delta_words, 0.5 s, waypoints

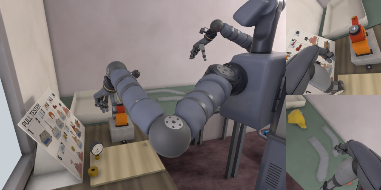R 365 139 1172, 0 100 0, -54 0 84, 96, tips 15 -12 123, 21 106 124, 4 106 125, -13 107 122, -28 104 102. L -148 308 687, 0 100 1, 65 0 -76, 57, tips 15 -11 124, 24 -83 126, 6 -83 125, -10 -40 66, -21 -39 59. Base. Camera 505, 0 32 95, 100 1 0

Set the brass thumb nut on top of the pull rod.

R right 0 L left 38 down 46 near 135 cw 20 close 1t500500500i500500500m500500500r500500500l500500500 B500500500
